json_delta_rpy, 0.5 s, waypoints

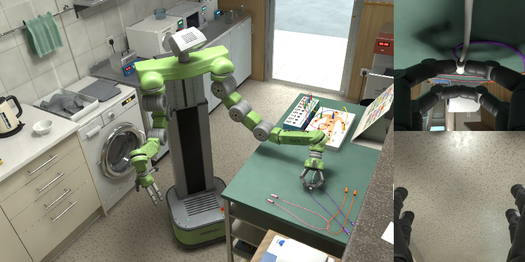R 396 -342 818, -2 3 -100, 87 48 0, 126, tips 18 -74 147, 18 74 147, -18 74 147, -18 -74 147. L 660 429 828, 57 -45 -69, 62 78 0, 6, tips 18 12 130, 18 -10 130, -18 -5 131, -18 6 131. Base. Camera 1749 -349 2111, -80 18 -57, 28 96 -9

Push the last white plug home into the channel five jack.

{"right": {"position": {"x": 0.0, "y": -0.2, "z": 0.0}, "thumb": {"thumb_x": 0.0, "thumb_y": 0.1, "thumb_z": 0.0}, "index": {"index_x": 0.0, "index_y": -0.1, "index_z": 0.0}, "middle": {"middle_x": 0.0, "middle_y": -0.1, "middle_z": 0.0}, "ring": {"ring_x": 0.0, "ring_y": 0.1, "ring_z": 0.0}}, "left": {"position": {"x": 0.0, "y": -0.3, "z": 32.2}, "rotation": {"roll": 0.0, "pitch": 0.0, "yaw": -0.1}, "grip": 0.00, "thumb": {"thumb_x": 0.0, "thumb_y": -9.4, "thumb_z": -5.7}, "index": {"index_x": 0.0, "index_y": 14.6, "index_z": -8.8}, "middle": {"middle_x": 0.0, "middle_y": 16.9, "middle_z": -11.7}, "ring": {"ring_x": 0.0, "ring_y": -17.0, "ring_z": -11.7}}, "base": {"forward": -0.1, "left": 0.0, "turn_left": 0.0}}
